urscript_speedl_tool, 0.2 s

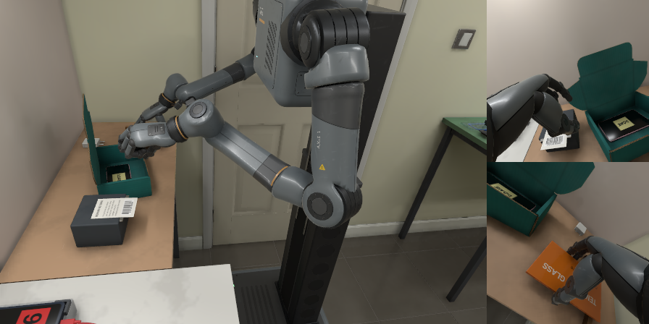R -315 591 1101, 0 100 1, -98 0 -21, 84, tips 17 -2 124, 28 98 125, 6 98 125, -17 97 121. L -255 435 708, -47 85 24, 85 37 38, 26, tips 17 -17 123, 26 -75 125, 6 -44 75, -13 -40 67. Base. Camera 626, 3 53 85, 100 -6 0

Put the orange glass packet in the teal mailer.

speedl(in_tool([0.046, -0.021, -0.118, 0.01, 0.04, -0.13]), a=5) # right
rq_move(72) # right
set_thumb([0.000, 0.000, 0.000]) # right
set_index([0.000, 0.000, 0.000]) # right
set_middle([0.000, 0.000, 0.000]) # right
set_ring([0.000, 0.000, 0.000]) # right
speedl(in_tool([0.000, 0.000, 0.000, 0.00, 0.00, 0.00]), a=5) # left
rq_move(186) # left
set_thumb([0.000, 0.000, 0.000]) # left
set_index([0.000, 0.000, 0.000]) # left
set_middle([0.000, 0.000, 0.000]) # left
set_ring([0.000, 0.000, 0.000]) # left
set_base([0.000, 0.000, 0.00])
